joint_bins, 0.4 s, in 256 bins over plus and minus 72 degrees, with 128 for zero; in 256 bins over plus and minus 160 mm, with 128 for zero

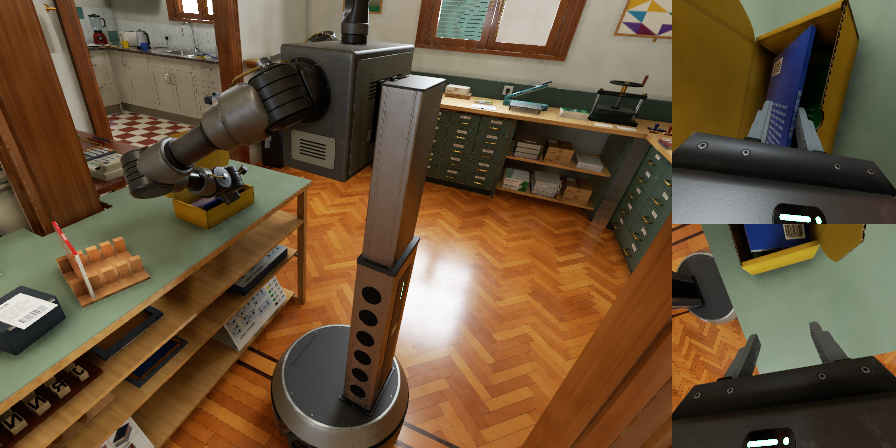R joints 97 34 -117 85 -57 16 52, 584 -258 1003, 0 23 -97, 100 1 0, 70. L joints 58 21 -109 97 8 -51 12, 554 3 883, 69 -41 -60, -66 -1 -75, 32. Torso joints 850. Base. Camera -362 818 1479, 40 -76 -52, -87 -49 5

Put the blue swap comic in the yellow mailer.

128 128 128 128 128 128 128 161 132 126 147 121 73 147 167 73 128 128 128 128
